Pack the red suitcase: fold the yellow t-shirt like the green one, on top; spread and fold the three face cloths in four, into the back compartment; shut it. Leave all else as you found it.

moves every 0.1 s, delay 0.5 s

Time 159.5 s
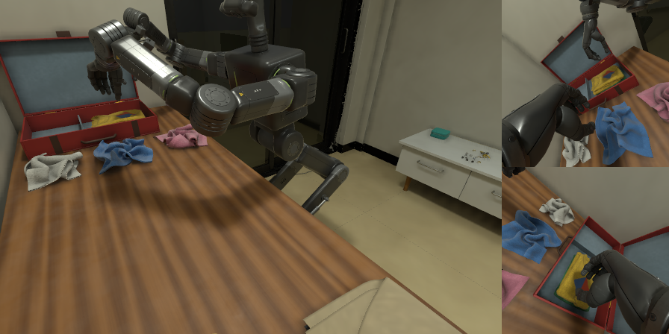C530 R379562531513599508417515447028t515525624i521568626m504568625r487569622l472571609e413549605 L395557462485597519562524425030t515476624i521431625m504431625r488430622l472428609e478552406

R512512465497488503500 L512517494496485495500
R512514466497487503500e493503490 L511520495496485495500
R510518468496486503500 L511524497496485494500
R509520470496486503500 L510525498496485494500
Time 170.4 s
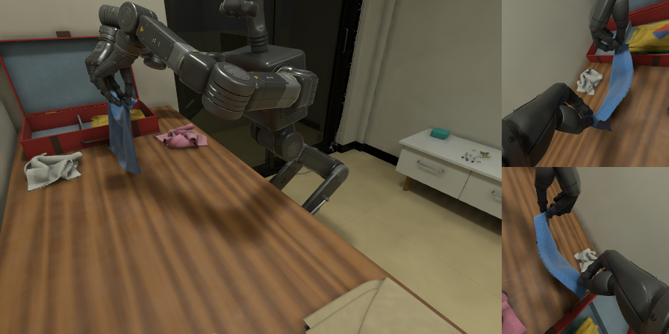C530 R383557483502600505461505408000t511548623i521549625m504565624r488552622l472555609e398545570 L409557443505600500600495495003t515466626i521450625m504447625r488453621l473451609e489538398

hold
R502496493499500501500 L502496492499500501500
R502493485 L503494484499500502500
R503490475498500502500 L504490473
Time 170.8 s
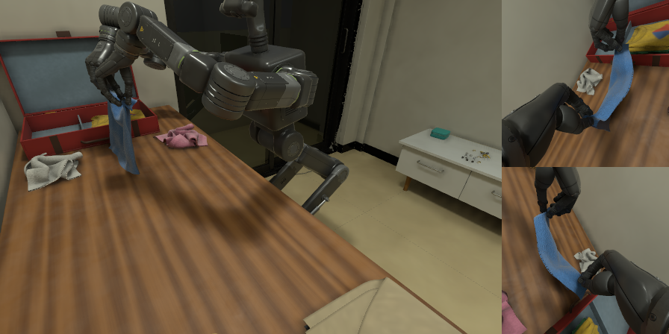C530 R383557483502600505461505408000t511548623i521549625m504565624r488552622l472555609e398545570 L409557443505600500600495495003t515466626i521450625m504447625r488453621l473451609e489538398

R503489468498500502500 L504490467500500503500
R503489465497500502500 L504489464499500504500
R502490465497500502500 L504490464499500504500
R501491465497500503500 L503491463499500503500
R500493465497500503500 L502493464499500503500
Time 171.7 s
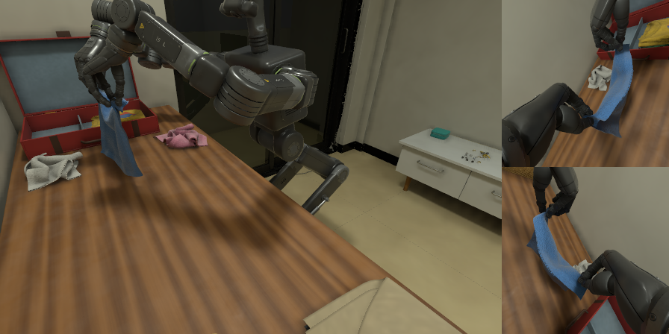C530 R383552465499600500461500408000t511548623i521549625m504565624r488552622l472555609e397542557 L410552425499600498600501495003t515466626i521450625m504447625r488453621l473451609e496539393

R497500465e508494471 L497499464498500502500
R496500466498501502500 L497499464499499502500
R496499466498500503500 L497500465498500502500
R495501466498500503500 L496501464498500503500
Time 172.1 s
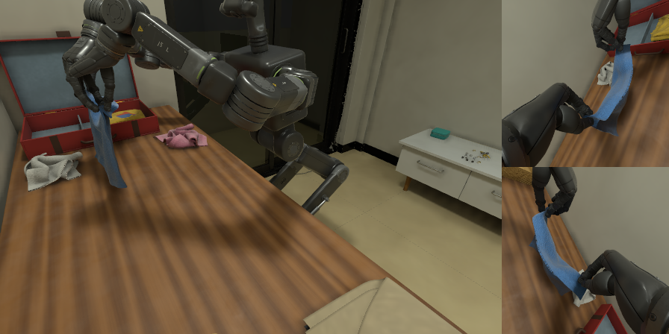C530 R382550451495600497462496408000t511548623i521549625m504565624r488552622l472555609e398540545 L409550410495600497600505495003t515466626i521450625m504447625r488453621l473451609e501541389

R493501466498500503500 L494501464498500503500
R493503469497500503500 L493503467498500503500
R493514479497500503500 L493513478498500503500
R494525491 L494524490
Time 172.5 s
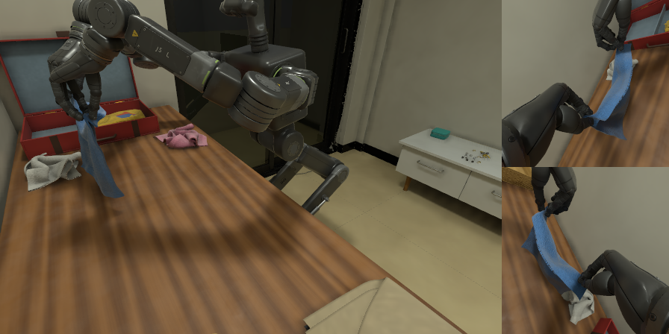C530 R381550437492600495461493408000t511548623i521549625m504565624r488552622l472555609e401538534 L408550395492600495600508495003t515466626i521450625m504447625r488453621l473451609e504541388

R496526499 L496526498
R499519502 L498519502
R504514504 L504514504
R508513506 L508513506
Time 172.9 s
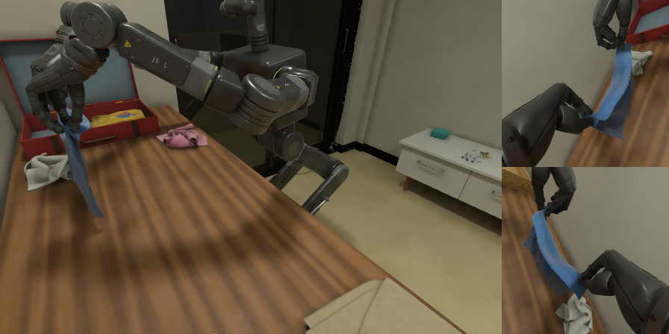C530 R378552425489599493462490408000t511548623i521549625m504565624r488552622l472555609e405537521 L406552382489599493599511495003t515466626i521450625m504447625r488453621l473451609e503542388

R512515509501500499500 L512515508500500499500
R515518511e493509512 L515518511
R517521512501500499500 L517521512501500499500e519511492
R517521513501500499500 L518522513501500499500
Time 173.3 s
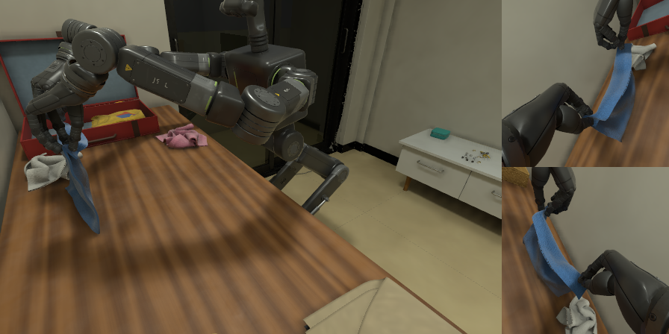C530 R376562422488599492462488408000t511548623i521549625m504565624r488552622l472555609e404543521 L403561379487599492599512494003t515466626i521450625m504447625r488453621l473451609e504547387

R518519513501500498500 L518519513501500499500
R519520513 L518519513501500498500
R519520513501500498500 L518520513501500498500
R519520513 L518519513501500498500
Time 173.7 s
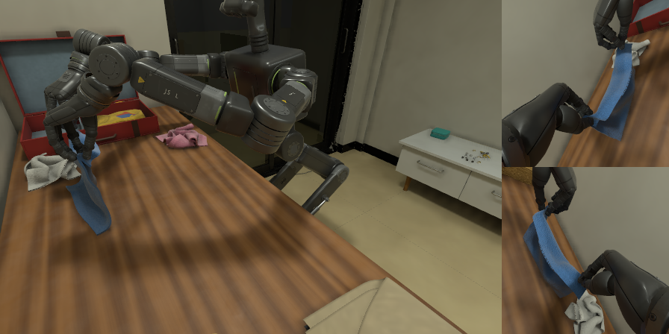C530 R380567424488599493462489408000t511548623i521549625m504565624r488552622l472555609e402547525 L408567382488599492599512495003t515466626i521450625m504447625r488453621l473451609e509552385

R519519514501500498500 L519519513501500498500
R519519514501500498500 L520518514
R519517513501500498500 L520517514501500499500
R519518513 L520517514502500498500
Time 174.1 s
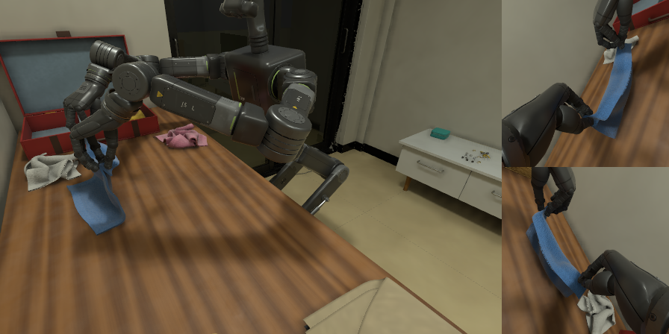C530 R388577429490599494462490408000t511548623i521549625m504565624r488552622l472555609e400551531 L415577387490599494599510495003t515466626i521450625m504447625r488453621l473451609e517556382

R520518514501500498500 L520517514
R520517514e499507509 L519517514501501498500
R520517515502500498500 L520517514501500498500
R520516515 L520517514501500498500
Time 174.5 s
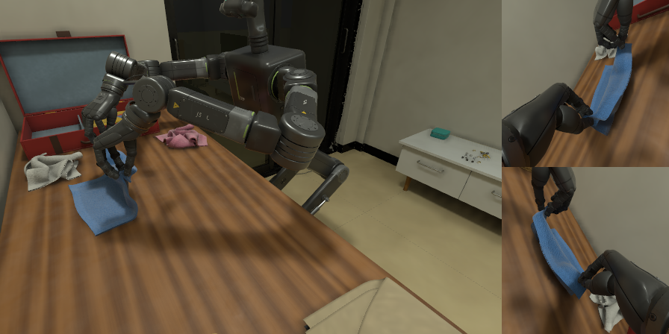C530 R396585434492600495461492408000t511548623i521549625m504565624r488552622l472555609e399556535 L423585392492600495600508495003t515466626i521450625m504447625r488453621l473451609e524560381

R521517514501500498500 L520516514501500498500
R521516514501500498500 L521516514
R521516514 L521516515501500498500
R521515515501500499500 L522515515
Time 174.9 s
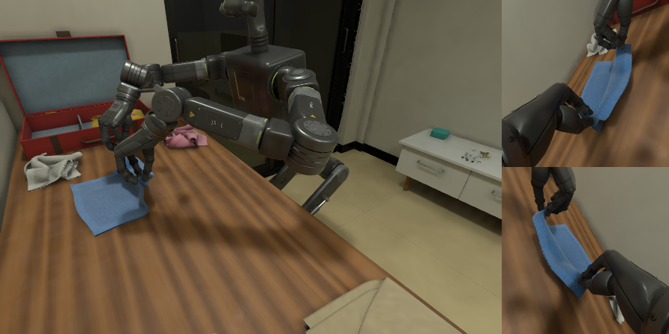C530 R403592439494600496461494408000t511548623i521549625m504565624r488552622l472555609e398560539 L431592397494600497600506495003t515466626i521450625m504447625r488453621l473451609e531562380

R522515515501500498500 L521515515501500498500
R521514515 L521514515
R521514515501500498500 L521514515501500498500
R521514514e501506504 L521513514
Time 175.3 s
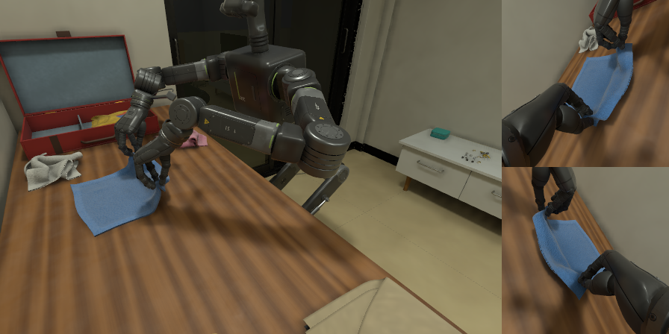C530 R412599445497600498461497408000t511548623i521549625m504565624r488552622l472555609e398564542 L439599402496600498600504495003t515466626i521450625m504447625r488453621l473451609e538564380

R518511512501500499500 L517510512501500499500
R512507509 L513507509501500499500
R507503505 L507503506
hold
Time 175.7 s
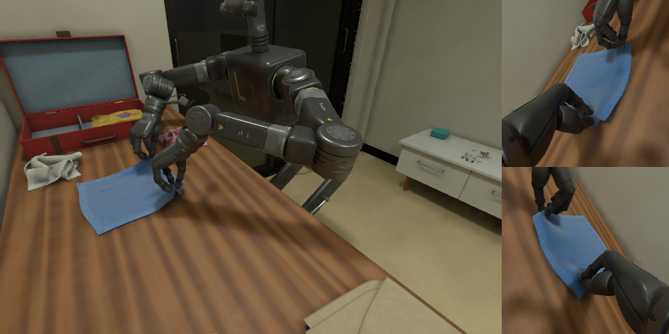C530 R420605450498600499461498408000t511548623i521549625m504565624r488552622l472555609e398568545 L447605408498600499600502495003t515466626i521450625m504447625r488453621l473451609e545565381

R500499501
L500499501
hold
hold
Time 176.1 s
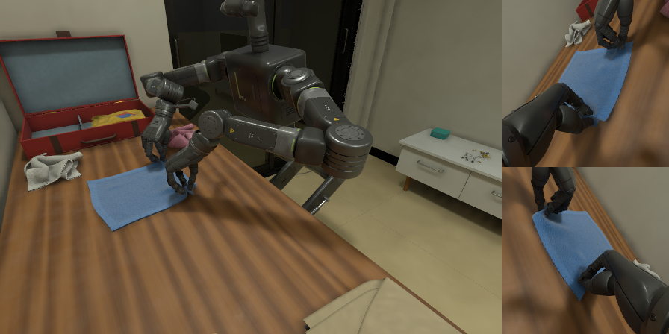C530 R426610454500600500461500408000t511548623i521549625m504565624r488552622l472555609e398570547 L454610412500600500600500495003t515466626i521450625m504447625r488453621l473451609e551566381

hold
R500499502 L499499502
L499499503
R500499502
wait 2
R502499503 L502499501
R505500504 L503500502
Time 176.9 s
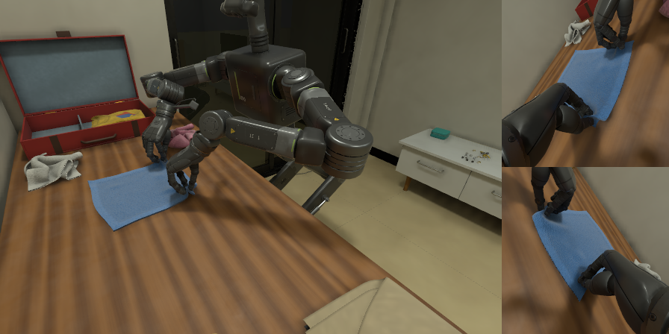C530 R426610454500600500461500408000t511548623i521549625m504565624r488552622l472555609e399570547 L454610412500600500600500495003t515466626i521450625m504447625r488453621l473451609e551566381

R509501506 L505500503
R511501507 L506501503
R512501508 L506501503
R512501508 L506501503
R512501508 L506501504
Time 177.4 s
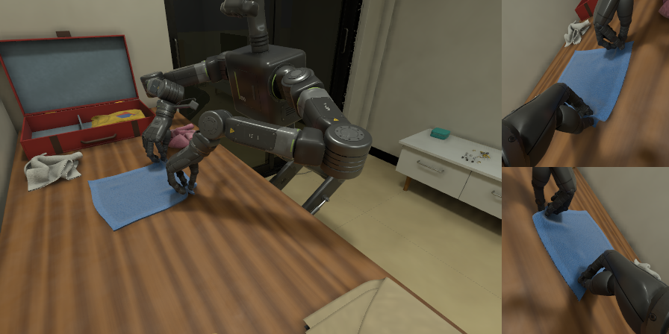C530 R426610455500600500461500408000t511548623i521549625m504565624r488552622l472555609e398570547 L454610412500600500600500495003t515466626i521450625m504447625r488453621l473451609e551566381

R512501508 L506501503
R510501507 L505501503
R507501505 L504500502
R504500503
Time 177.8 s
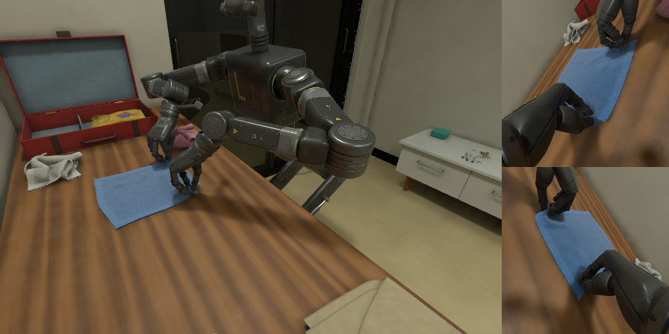C530 R430610457500600500461500408000t511548623i521549625m504565624r488552622l472555609e399571547 L456611413500600500600500495003t515466626i521450625m504447625r488453621l473451609e553566382

hold
hold
hold
R498492500500500499500 L499493501
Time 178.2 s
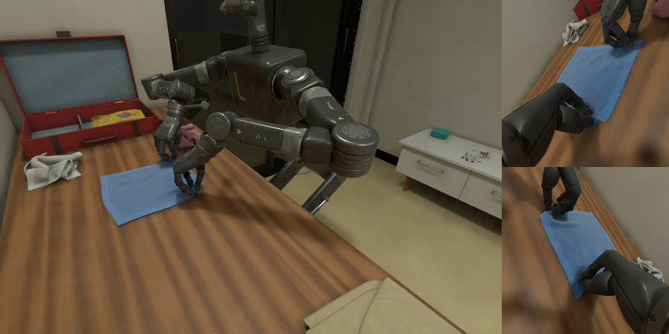C530 R434611459500600500461500408000t511548623i521549625m504565624r488552622l472555609e399573547 L458611414500600500600500495003t515466626i521450625m504447625r488453621l473451609e555565382

R497485499501500498500 L498487500501500499500e496494498
R493477497502500497500 L496480498502500498500
R491474495502500497500e497481496 L494477497502500497500
R488471493502500497500 L491475495502500496500
R486471492502500496500t505506497i499496498m500501500 L489476494502500495500
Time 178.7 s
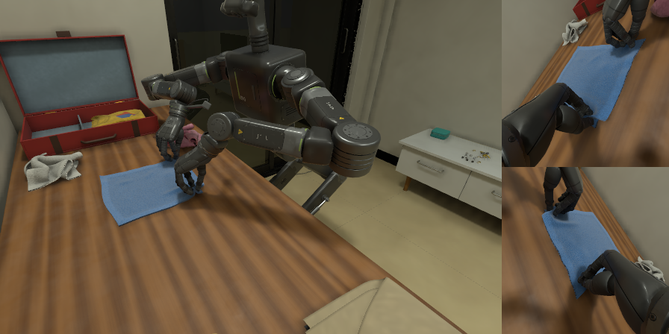C530 R436612460500600500461500408000t511548623i521549625m504564624r488552622l472555609e399573547 L458612414500600500600500495003t515466626i521450625m504447625r488453621l473451609e555565382

R483475490503500495500t505500500i499499500m500502501 L486479492503500495500
R480478488503500494500t504499500i500499500 L484480491503500495500
R478480487503500495500i501500500 L483482490504501495500
R478482487503500495500 L482484489503501495500
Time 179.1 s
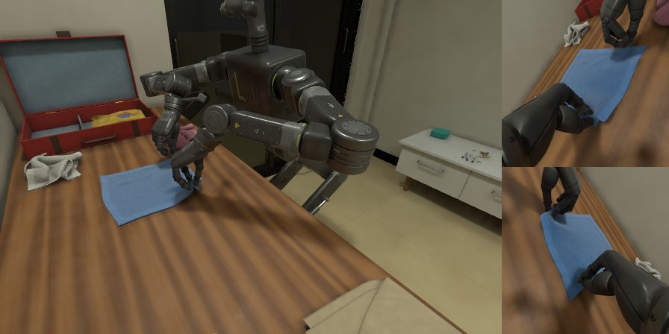C530 R433604459503600502461503408000t511548623i521549625m504564624r488552622l472555609e398568546 L457606413502600502600498495003t515466626i521450625m504447625r488453621l473451609e553563381

R477484486503500495500t503501499 L481486489503500495500
R475487485503500495500 L480488488503500495500
R474490485503500495500 L479491488503500495500
R474493484503500495500i500499500 L478494487503500495500
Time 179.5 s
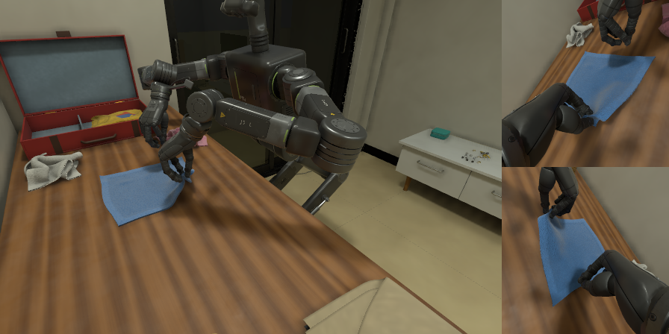C530 R427594454509599506461509408000t511546623i521549625m504566625r488552622l472555609e398562543 L452597410509599506600491495003t515466626i521450625m504447625r488453621l473451609e545561380

R474498484503500495500 L478498487503500495500
R474504485503500495500 L479502487503500494500
R475508485503500495500 L479507488503500494500
R476512485503500495500 L480509488503500495500
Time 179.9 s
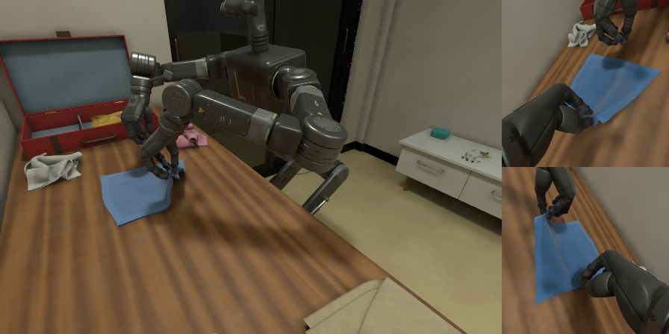C530 R418589449517598511462516409000t511546623i522550625m504566625r488552622l472555609e398559539 L445592405516598511599484494003t515466626i521450625m504447625r488453621l473451609e534560380

R476514485503500495500e507500478 L480511488503500495500t502478493
R478516487503500495500 L482512489503500495500e474498507
R479517488503500496500 L483514490502500495500e475499508
R480520489502500497500 L484515490502499497500
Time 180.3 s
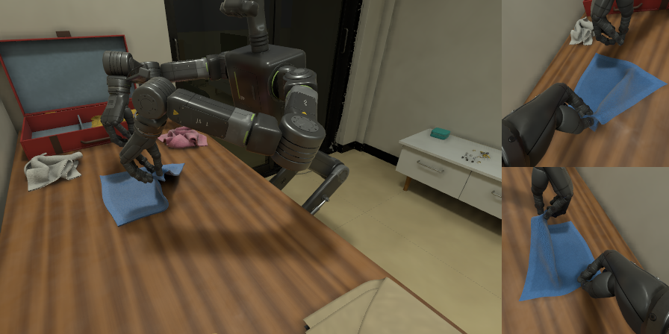C530 R408588442524596515464523410000t512546623i522550625m504566625r488552622l472555609e400558532 L436591399524596516597477493003t515466626i521450625m504448625r488453621l473451609e523560381

R483523490502500497500 L486518492501500497500
R485524492 L487519493501500497500
R490520494501501498500 L490516496501500498500
R493514497 L494512497
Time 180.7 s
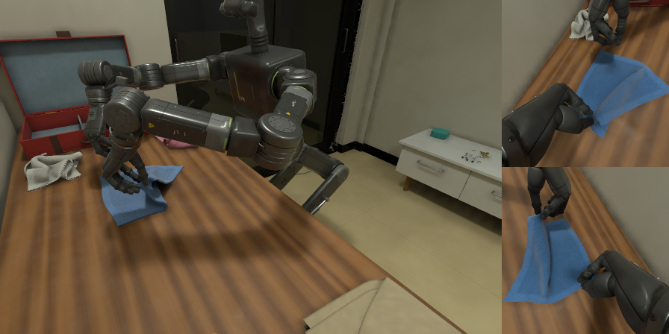C530 R400592437530593520466530411000t512546623i522549625m504566625r488552622l472555609e402558524 L429595395530593520595471492003t515466626i521450625m504448625r488453621l473451609e512561384

R498507499 L498505499500500500500
R500502501
hold
R500498502500500500500
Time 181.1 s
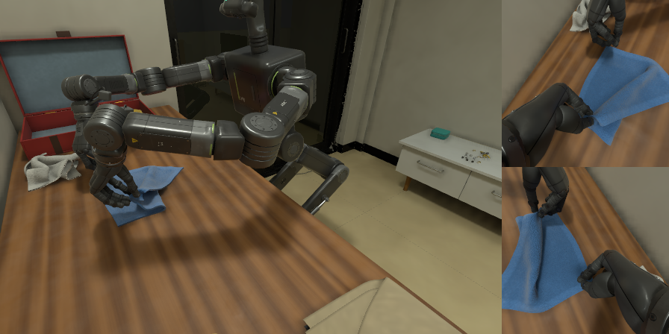C530 R392601432535591523468535412000t512546623i522550625m504566625r488552622l472555609e407560515 L423602391535591522594466491002t515466626i521450625m504448625r488453621l473451609e504562387

hold
hold
R505493504500501503500t502499500i500502500m500501500r500502500l500501500
R509487506499503506500t502489501i501509501m500503500r499509501l500507500
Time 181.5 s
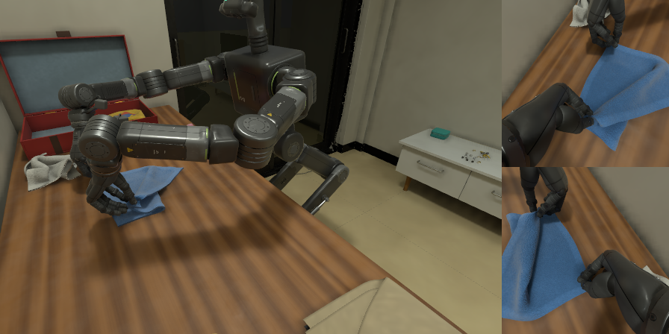C530 R390606430537590523468536412000t512546623i522550625m504566625r488552622l472555609e408562513 L421606390536590524593465491002t515466626i521450625m504448625r488453621l473451609e502563389

R516480509498505510500t502479501i500519501m500505500r500517501l498515500
R521478511497507513500t502477501i500521501m500505500r500519500l500518500
R527479512496508514500i500516500r500513499e488490526
R530483512496508514500i499508499l501507499
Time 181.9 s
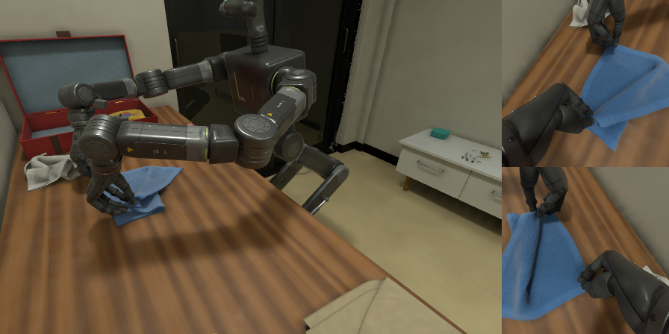C530 R389606430537590523468536412000t512546623i522550625m504566625r488552622l472555609e408562513 L421606390536590523593465491002t515466626i521450625m504448625r488453621l473451609e502563389

R532488512496508513500t501497500
R534493512497509512500
R534497509497510509500t501500501i499500500
R534499507497510505500
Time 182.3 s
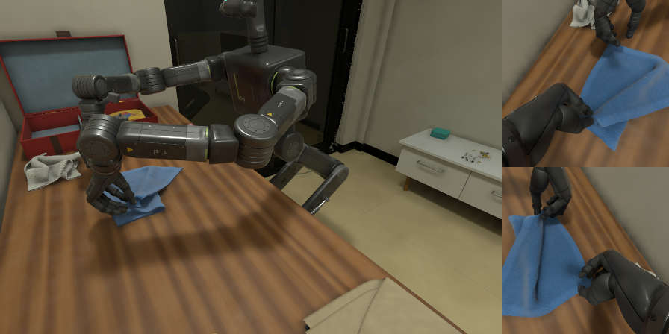C530 R393601432529594520460531414018t513533624i523561626m504570625r487563623l471564610e404560521 L421606390536590523593465491002t515466626i521450625m504448625r488453621l473451609e502563389

R534501505497509503500
R533503504497509502500e504500490
R533504504497509503500
R533504504497509503500
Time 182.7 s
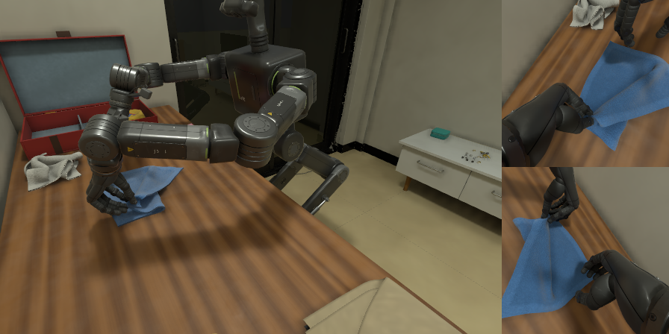C530 R406596437510599512444516418037t514521624i522573625m504572625r487573621l472574609e401557528 L421606390536590524593465491002t515466626i521450625m504448625r488453621l473451609e502563389

R533506505497510503500
R531509506497510503500
R525515507497508503500
R518521508497506503500
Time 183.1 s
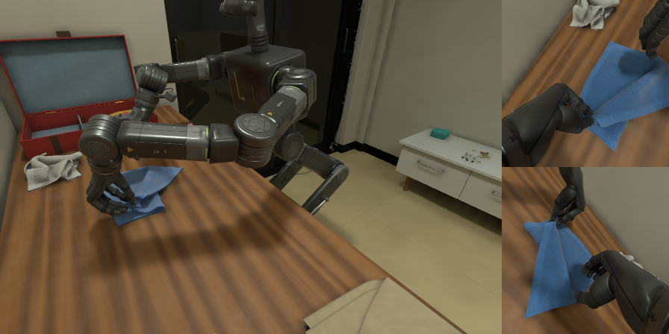C530 R419597438505600507433509426036t515521625i521573626m504572625r487573621l472574609e402557526 L421606390536590523593465491002t515466626i521450625m504448625r488453621l473451609e502563389

R510521507
R506517505499501501500e500507500
Re500502500
R501502502
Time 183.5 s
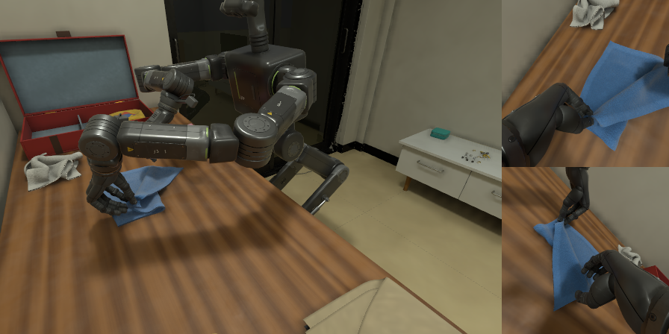C530 R431599440501600502424502435036t515521625i521573626m504572625r487573621l472574609e404559520 L421606390536590524593465491002t515466626i521450625m504448625r488453621l473451609e502563389

hold
hold
R500499501
R500501501
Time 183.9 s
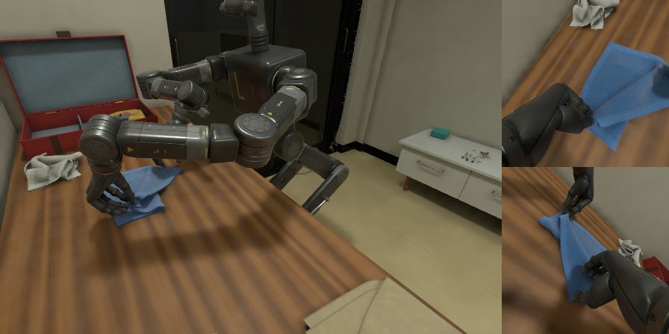C530 R436606442499600499420498440036t515521625i521573626m504572625r487573621l472574609e406563518 L421606390536590523593465491002t515466626i521450625m504448625r488453621l473451609e502563389

R501504501
R501507501
R502511501
R502511502
R502509502
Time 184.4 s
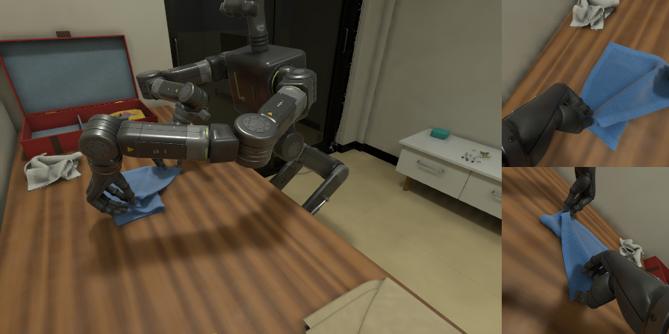C530 R436608442498600499420498440036t515521625i521573626m504572625r487573621l472574609e406563518 L421606390536590523593465491002t515466626i521450625m504448625r488453621l473451609e502563389

R501505502
hold
hold
R500503501i500499500
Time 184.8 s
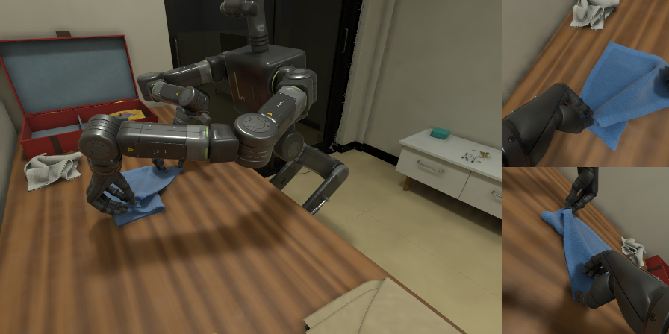C530 R437611442498600499420498440036t515521625i521573626m504572625r487573621l472574609e406565518 L421606390536590523593465491002t515466626i521450625m504448625r488453621l473451609e502563389

Rt501499500
Rt501503500i500496500m500498501r500497500l500496500
Rt501505500i500494500m500496500r500495500l500494500
R500503501m500495500
Rt501505500i500494500m500495500r500495500l501494500
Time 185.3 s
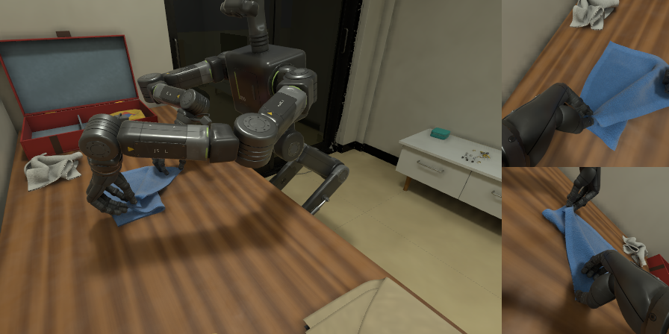C530 R437613442498600499420498440036t514522624i521573626m504572625r487573621l472574609e406567518 L421606390536590523593465491002t515466626i521450625m504448625r488453621l473451609e502563389

Rt501506500i500494500m500495500r500495500l501495500
Ri500493500m500495500r500495500l500495500
Rt501506500i500493500m500495500r500495500l500496500
Rt500506499i500492499m500495500r500495500l500496500
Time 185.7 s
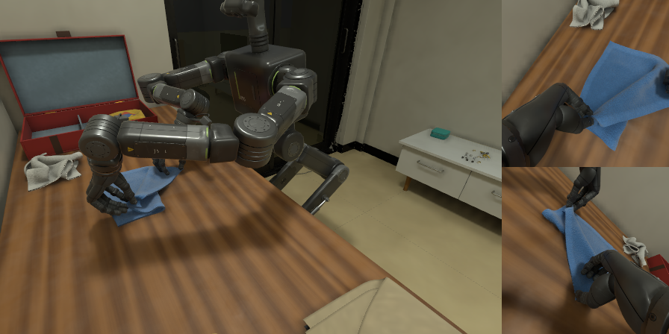C530 R437613442499600499420498439032t514523625i521569626m504570625r487569621l472570609e406567518 L421606390536590523593465491002t515466626i521450625m504448625r488453621l473451609e502563389

Rt500506500i500492499m500495500r500495500l500496500
Rt500506500i500492499m500495500r500495500l500496500
Rt500505500i500493499m500495500r500495500l500496500
Rt501507499i500492499m500495500r500495500l500496500
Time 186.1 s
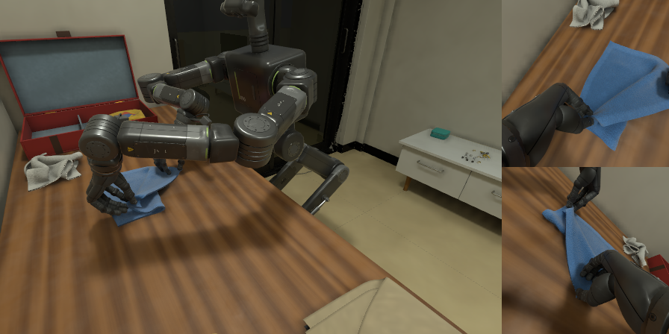C530 R437613442499600499420498439022t515526625i521564626m504564625r487563621l472564609e406567518 L421606390536590523593465491002t515466626i521450625m504448625r488453621l473451609e502563389

Rt501507499i500492499m500495500r500495500l500496500
Rt501507500m500494500r500495500l500496500
Ri499497499m500494500r500495500l500496500
Rt500505500m500494499r500495500l500496500
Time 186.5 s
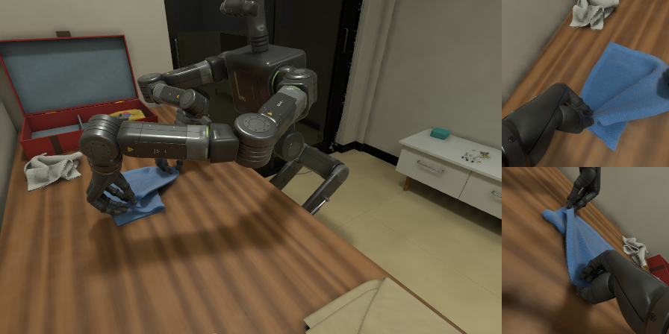C530 R437613442498600498420498439012t514531625i521558626m504559625r487557621l472559609e406567518 L421606390536590523593465491002t515466626i521450625m504448625r488453621l473451609e502563389

Rt500508499m500499499l500495500
Rt500508499
Ri500497499m501498499
Rt501508497i500494498m501496499
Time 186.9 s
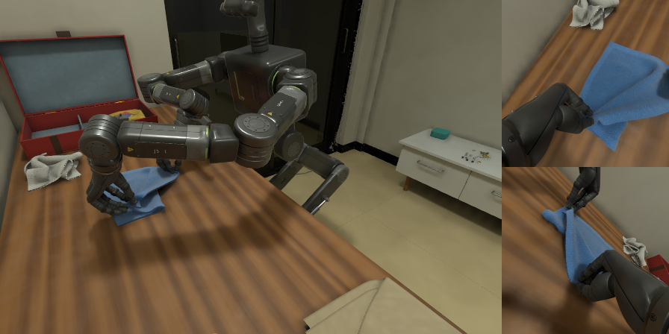C530 R437613441498600498420497440002t515537625i522553626m504554626r487551622l472554609e406567518 L421606390536590523593465491002t515466626i521450625m504448625r488453621l473451609e502563389

Rt502512495i499491497m501494498
Rt502516493i499489496m500493497
hold
R500503503t502511496
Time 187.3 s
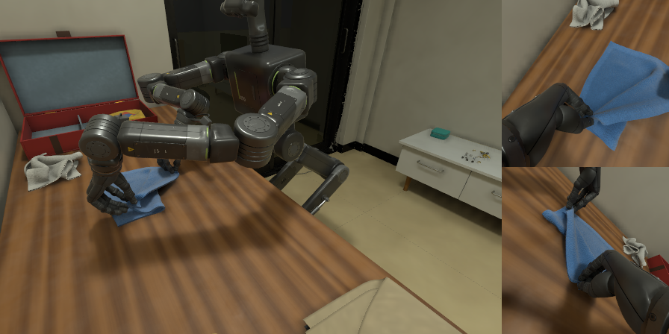C530 R437613442498600498421498439000t515540625i521554626m504553626r487547622l472549609e406567518 L421606390536590523593465491002t515466626i521450625m504448625r488453621l473451609e502563389

Rt502510496
R500503502
hold
R499503502
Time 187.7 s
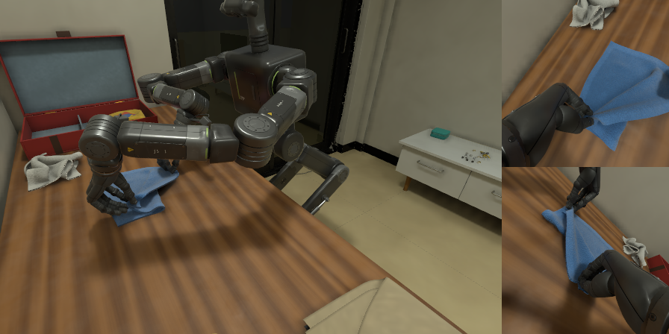C530 R437613441498600498420497439000t514546623i521552626m504551625r487547622l472549609e406567518 L421607390536590524593465491002t515466626i521450625m504448625r488453621l473451609e502563389

hold
R499503502
R499503502
hold
R499503502
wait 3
R499500502
R498496502501499500500
R497492502
R497487502501498499500
R498484502
R498484501500498499500e497489502
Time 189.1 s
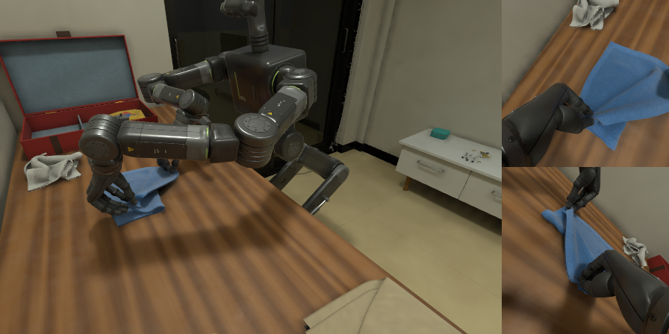C530 R436613441498600498421498439000t514546623i522552626m504550625r487547622l472549609e406567518 L421606390536590524593465491002t515466626i521450625m504448625r488453621l473451609e502563389

R498488501
R498491501500499500500t502509497m501497499r500504500l500503500
R500495501l501504500
Rt502506498i499493498m501498499
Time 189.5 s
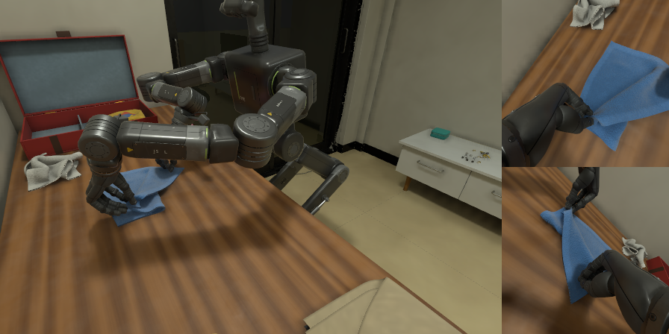C530 R435611442499600500421499438000t514547623i522552626m504550625r487547622l472549609e406565519 L421606390536590523593465491002t515466626i521450625m504448625r488453621l473451609e502563389

Rt501498500i499497499m500499499
hold
Rt500498500i500498499m499500500
Rt501501499
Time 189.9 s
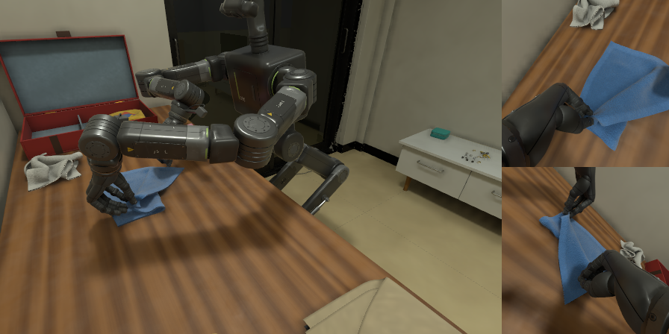C530 R435606442500600500423500437000t514547623i522552626m504550625r487547622l472549609e405562520 L421606390536590523593465491002t515466626i521450625m504448625r488453621l473451609e502563389

hold
hold
Rm500499499
Rt501501500i501502501m500501500r500501500l499501501
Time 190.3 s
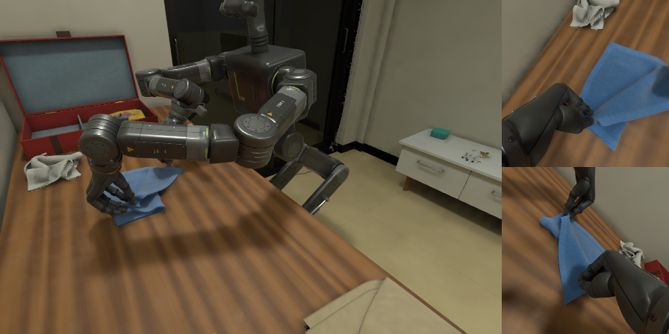C530 R435605441500600500423500437000t514544623i521551626m504550625r487551622l473553609e405562520 L421606390536590523593465491002t515466626i521450625m504448625r488453621l473451609e502563389

R501501501t500490501i502512502m500508501r500510501l498510502
Rt500477501i501524502m500520501r500517501l498522501
R502502501500501500500t500471500i500526500m500526500r500527500l500525500
R502502501t501478500i500521500r501520499
R502502501500501500500t501489500i499513498m501512499l501510499
R502502502499501500500l501504499
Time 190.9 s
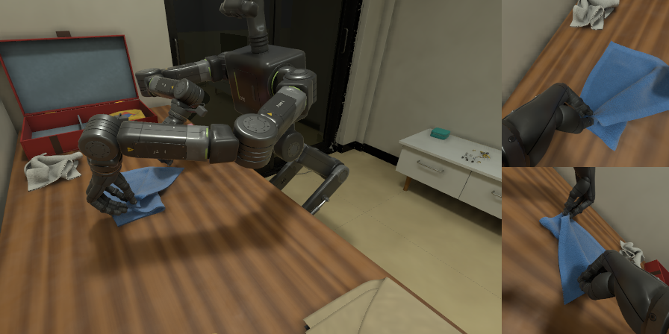C530 R435605441500600500423500437000t513542623i522550626m503551625r487552622l472554609e405562520 L421606390536590523593465491002t515466626i521450625m504448625r488453621l473451609e502563389

R502502502i499502498
R502502501500501500500i499500499
R502501501500501501500
R502501501t501501500i499499500
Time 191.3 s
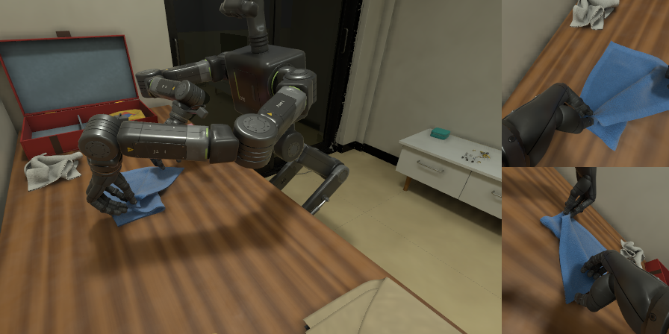C530 R435607441500600500422500437047t514515624i523577627m503576626r487578622l472579610e405562519 L421606390536590523593465491002t515466626i521450625m504448625r488453621l473451609e502563389

R503502501499501501500
R502502501
R502503501500501500500
R500504501
